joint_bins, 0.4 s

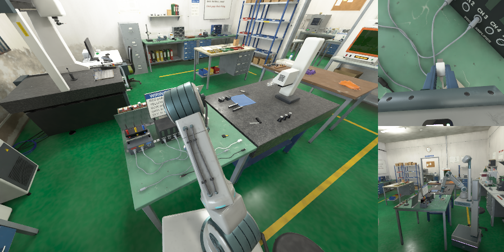R joints -26 39 -34 120 79 41 -135, 544 56 72, 23 33 -91, 91 -42 8, 17. Torso joints 580. Base. Head -10 42. Camera 6 135 748, 73 -13 -67, -17 -98 0

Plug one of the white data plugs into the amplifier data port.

136 132 134 123 165 118 148 1 128 128 128 128 128 128
